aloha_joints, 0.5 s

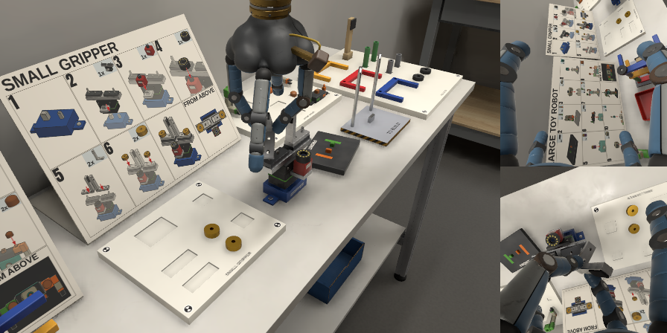R joints 33 80 -83 97 81 -98 31, 701 -101 1023, 0 1 -100, 86 52 0, 10, tips 0 -15 178, 121 0 175, 0 15 179, -127 0 173. L joints 80 55 -49 98 102 -89 33, 659 499 1186, 51 -70 -50, -86 -48 -19, 195, tips 0 110 179, 110 0 179, 0 -110 179, -110 0 179. Torso joints 355. Camera 296 391 1387, 55 -60 -58, -75 -67 -1
[1.400, 0.963, -0.864, 1.717, 1.783, -1.559, 0.570, 1.00, 0.000, 0.110, 0.179, 0.110, 0.000, 0.179, 0.000, -0.110, 0.179, -0.110, 0.000, 0.179, 0.582, 1.392, -1.451, 1.697, 1.406, -1.702, 0.547, 0.05, 0.000, -0.015, 0.178, 0.121, 0.000, 0.175, 0.000, 0.015, 0.179, -0.127, 0.000, 0.173, 0.355]

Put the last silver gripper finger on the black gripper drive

[1.399, 0.963, -0.864, 1.715, 1.782, -1.560, 0.568, 1.00, 0.000, 0.110, 0.179, 0.110, 0.000, 0.179, 0.000, -0.110, 0.179, -0.110, 0.000, 0.179, 0.656, 1.351, -1.446, 1.710, 1.377, -1.721, 0.954, 0.00, 0.000, 0.002, 0.169, 0.121, 0.000, 0.176, 0.000, -0.008, 0.164, -0.130, 0.000, 0.170, 0.355]
